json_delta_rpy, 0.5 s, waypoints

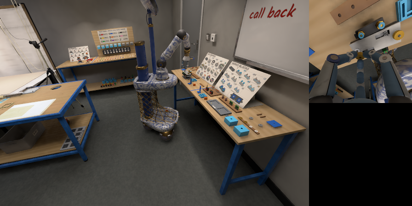R 320 311 839, -5 0 -100, -55 -83 3, 16, tips 0 -17 146, 14 7 146, -13 7 145. Base. Camera 325 -1431 1392, -23 82 -53, 97 21 -9

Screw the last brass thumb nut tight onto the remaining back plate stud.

{"arm": {"position": {"x": -5.4, "y": 10.1, "z": -15.3}, "rotation": {"roll": -0.2, "pitch": -0.4, "yaw": -0.1}, "grip": 0.00, "thumb": {"thumb_x": 0.0, "thumb_y": 4.4, "thumb_z": -2.2}, "index": {"index_x": -5.6, "index_y": -3.1, "index_z": -2.4}, "middle": {"middle_x": 6.5, "middle_y": -3.9, "middle_z": -3.6}}}
